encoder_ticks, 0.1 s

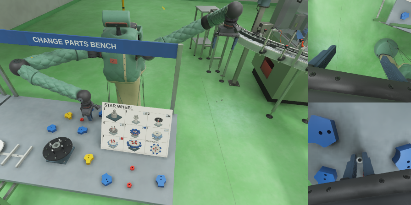R joints 96 45 -105 122 -92 79 -15, 630 -128 18, 0 0 -100, 100 4 0, 15. L joints 35 119 -11 98 119 -111 2, 418 739 514, 0 0 -100, 0 -100 0, 110. Torso joints 583. Base. Camera 1503 354 970, -75 -2 -66, -5 100 3
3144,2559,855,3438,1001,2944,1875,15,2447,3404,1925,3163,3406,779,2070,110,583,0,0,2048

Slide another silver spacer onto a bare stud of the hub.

3146,2559,857,3438,1005,2946,1874,0,2447,3404,1925,3163,3406,779,2070,110,583,0,0,2048
